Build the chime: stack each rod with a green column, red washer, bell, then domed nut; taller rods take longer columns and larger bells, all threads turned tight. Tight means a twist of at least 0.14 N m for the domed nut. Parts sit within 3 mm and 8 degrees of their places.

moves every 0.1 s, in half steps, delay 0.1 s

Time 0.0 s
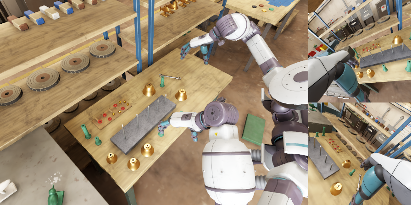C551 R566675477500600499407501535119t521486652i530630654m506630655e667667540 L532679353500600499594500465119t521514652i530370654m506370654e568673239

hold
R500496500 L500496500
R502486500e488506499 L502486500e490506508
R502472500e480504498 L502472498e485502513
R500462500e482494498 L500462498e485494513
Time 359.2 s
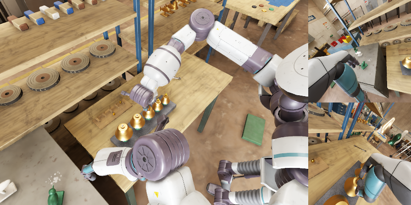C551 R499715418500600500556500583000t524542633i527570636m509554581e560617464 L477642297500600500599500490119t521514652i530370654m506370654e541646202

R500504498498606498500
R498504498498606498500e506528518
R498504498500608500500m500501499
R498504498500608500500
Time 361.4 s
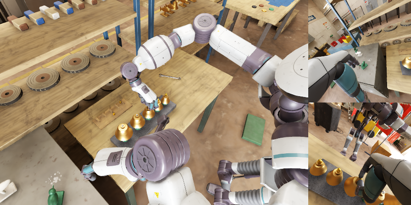C551 R499715418500600499575499434001t524541633i527570636m509556579e569628478 L478642297500600500599500490119t521514652i530370654m506370654e541646202

R498502500500448500500t500498500i500502500
R500500500500428500500t500495500i499506499m500500501
R500500498502416500500t500493500i499511499m500499506e462488452
R500500498502410500500t500496500i499509499m500498509
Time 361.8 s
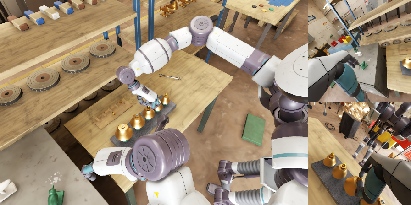C551 R499715418500600498595500469007t524538633i527575636m509556579e564629473 L477642297500600500599500490119t521514652i530370654m506370654e541646202

R500500500502408500500i499504500m500498509
R502498500502408500500t500502501i500499500m500500507e481474467
R502500500504408501500m500501505e484454464
R502498500504408501500e489442465
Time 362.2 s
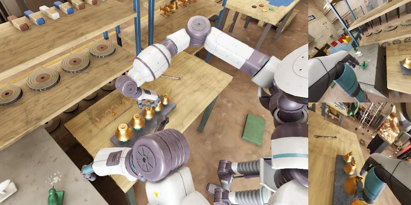C551 R499715418500600498594501534011t524536633i526581635m509554590e559625466 L477642297500600500599500490119t521514652i530370654m506370654e541646202

R500498500502410500500m500500502e499446477
R502500500502410500500
R500498502502410502500
R502502502502420500500
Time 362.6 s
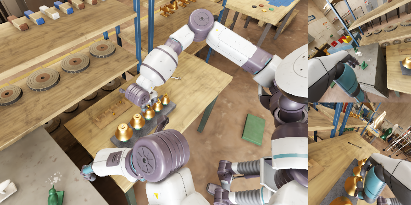C551 R499715418501600499553500585010t524537634i526580635m509554592e559615462 L477642297500600500599500490119t521514652i530370654m506370654e541646202

R502500500500436500500e521472515
R500498498500462502500
hold
R500500500
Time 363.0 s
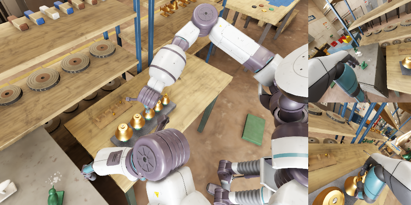C551 R499715418501600499517500598010t524537634i526580635m509554592e562610464 L478642297500600500599500490119t521514652i530370654m506370654e541646202

R500500502500500500500
hold
hold
Ri500498500
R500500500500502500500t500504500i500495500
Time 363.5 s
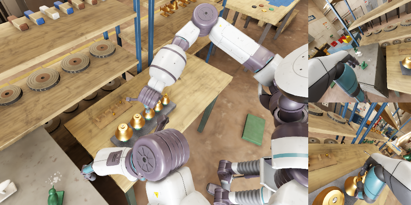C551 R499715418501600499517500598010t524537634i526580635m509554592e562610465 L477642297500600500599500490119t521514652i530370654m506370654e541646202

hold
R500502502500502500500i501495500
R500502502500504500500t500503499i501495500
R500500502500504500500i501495500
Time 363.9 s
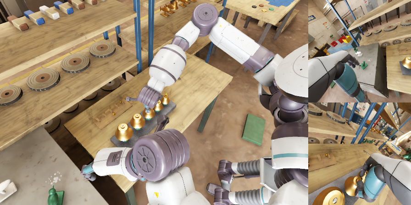C551 R499715418500600499518500598004t524540634i527575635m509554592e562610465 L477642297500600500599500490119t521514652i530370654m506370654e541646202

R500500500500506500500t500499500i500495500
R500500500500514500500t500498500i500498500
R500500500500524500500t501507497i501494496m500500499
R500500498500540500500t502515493i503487492m500500496
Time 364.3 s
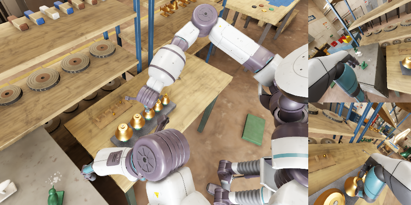C551 R499715419500600499524500597002t524540633i527570636m509554592e562611464 L478642297500600500599500490119t521514652i530370654m506370654e541646202

R500502498500558500500t503521490i504482488
R500502498500582498500m500500496
R498502500500596498500t502520490i503480488m500500496e482534490
R498502498500586498500m500500496
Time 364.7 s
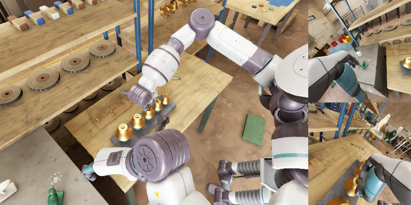C551 R499715418500600499562501579000t525543633i527570636m509554588e559616462 L478642297500600500599500490119t521514652i530370654m506370654e541646202

R500502498500566500500i504480487m500500496
R500504500500538500500m500500496
hold
Rm500500496
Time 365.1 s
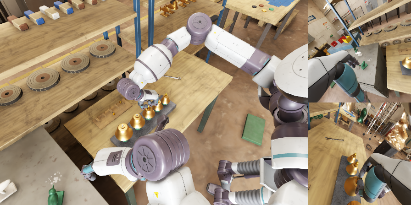C551 R499715418500600500592500540000t524543633i527570636m509554583e558620463 L477642297500600500599500490119t521514652i530370654m506370654e541646202

R500504500498500500500
hold
R500504500500500500500m500502499
R500504500500502500500
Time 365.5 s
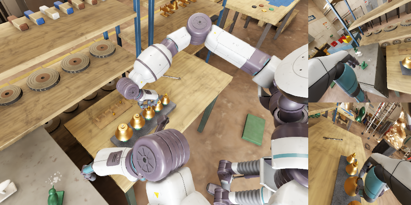C551 R499715418500600499592500539000t524543633i527571636m509554579e558620463 L477642297500600500599500490119t521514652i530370654m506370654e541646202

R500502500500520500500
R500502500500538500500e505504507
R500502500500546500500
R500502500500544500500
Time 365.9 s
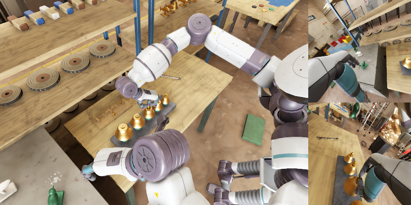C551 R499715418500600500597500526000t524543633i527570636m509556579e558621463 L477642297500600500599500490119t521514652i530370654m506370654e541646202

R500502500500530500500
hold
hold
hold
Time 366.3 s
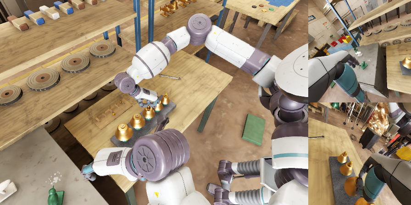C551 R499715418500600500600500504000t524543633i527571636m509556579e559622465 L477642297500600500599500490119t521514652i530370654m506370654e541646202

hold
R500500500500514500500
R500500500500530500500
R500500500498538500500
R500500500498534500500
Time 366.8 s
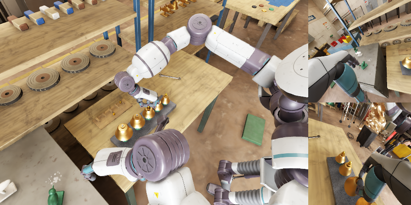C551 R499715418500600500600500494000t524543633i527570636m509556579e560623466 L477642297500600500599500490119t521514652i530370654m506370654e541646202

R500500500500522500500
hold
hold
hold
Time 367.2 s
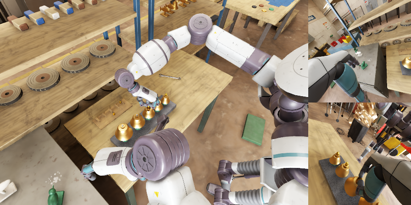C551 R499715418501600500597499478000t523543633i527571636m509556579e561624469 L477642297500600500599500490119t521514652i530370654m506370654e541646202

hold
R500500498500518502500
R500500498500534502500e514496518
R500500498500526500500
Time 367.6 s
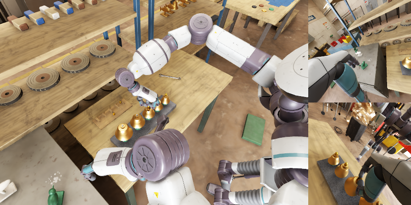C551 R499715418500600500595500470000t523543633i527571636m509556579e562624469 L477642297500600500599500490119t521514652i530370654m506370654e541646202

R500500498500510500500
hold
hold
hold
R500500498500518500500
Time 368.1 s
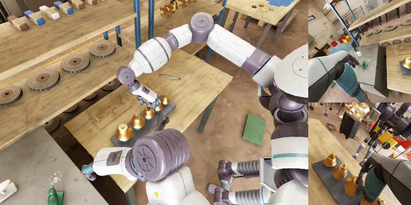C551 R499715418500600499593500462000t522543633i527571636m509556579e563623471 L477642297500600500599500490119t521514652i530370654m506370654e541647202

R498500498500534500500
R498500498500526500500t506520490i504479486
R500500498498510500500
hold
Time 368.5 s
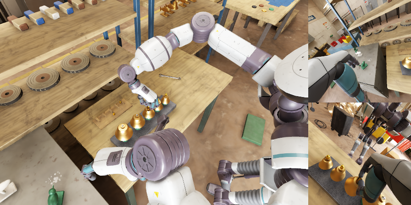C551 R499715418500600500586500449000t521543633i528571636m509556579e565624473 L478642297500600500599500490119t521514652i530370654m506370654e541647202

hold
hold
hold
R499500496500518500500
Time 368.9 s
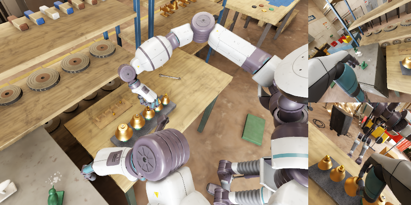C551 R499715418500600499585500448000t521543633i528570636m509556579e566624474 L477642297500600500599500490119t521514652i530370654m506370654e541647202

R499500496500534500500
R498500498500526500500
hold
Rt509520489
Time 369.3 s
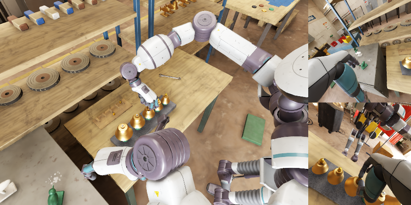C551 R499715418500600499576500436000t521543633i528570636m509556579e568624476 L478642297500600500599500490119t521514652i530370654m506370654e541647202

R499500496500502500500
hold
hold
R498500498
hold
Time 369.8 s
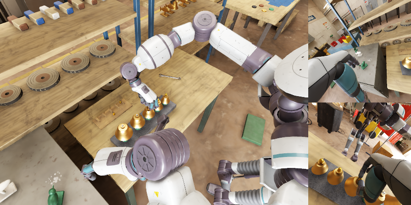C551 R499715418500600500576500435000t521543633i528570636m509556579e568624476 L478642297500600500599500490119t521514652i530370654m506370654e541647202

R498500498500502500500
R498500498500512500500
R498500498500522500500
R498500498500518500500
hold
